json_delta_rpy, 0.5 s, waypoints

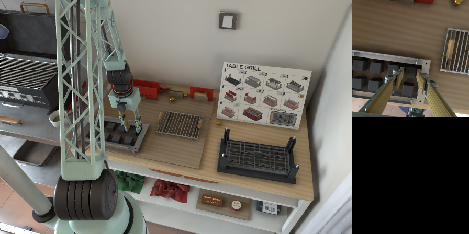R 525 213 56, 0 0 -100, 16 -99 0, 48. Base. Camera -176 -402 1054, 61 32 -72, 41 -91 -5

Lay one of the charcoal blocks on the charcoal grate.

{"arm": {"position": {"x": 0.4, "y": 0.2, "z": -6.1}, "rotation": {"roll": 0.0, "pitch": 0.0, "yaw": -0.5}}, "base": {"forward": 0.0, "left": 0.2, "turn_left": 0.0}}
